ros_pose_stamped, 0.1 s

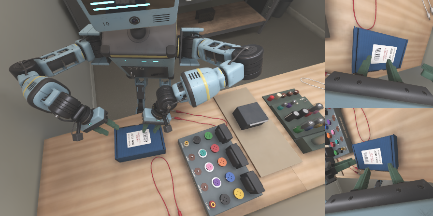R 510 -98 191, 4 45 -89, 30 -85 -42, 50. L 486 62 149, 25 -37 -90, 15 -90 41, 42. Base. Camera 744 155 795, -50 -6 -86, -6 100 -3
right_pose: {position: {x: 0.5100, y: -0.0984, z: 0.1913}, orientation: {x: -0.962, y: -0.143, z: -0.053, w: 0.229}}
right_gripper: {position: 0.0497}
left_pose: {position: {x: 0.4863, y: 0.0619, z: 0.1488}, orientation: {x: 0.968, y: 0.101, z: 0.108, w: 0.201}}
left_gripper: {position: 0.0420}
base: {forward: 0.0000, left: 0.0000, turn_left: 0.000}

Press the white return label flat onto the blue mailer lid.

right_pose: {position: {x: 0.5098, y: -0.0982, z: 0.1915}, orientation: {x: -0.962, y: -0.142, z: -0.053, w: 0.229}}
left_pose: {position: {x: 0.4718, y: 0.0932, z: 0.1768}, orientation: {x: 0.968, y: 0.101, z: 0.108, w: 0.201}}
left_gripper: {position: 0.0502}
base: {forward: 0.0000, left: 0.0001, turn_left: 0.000}
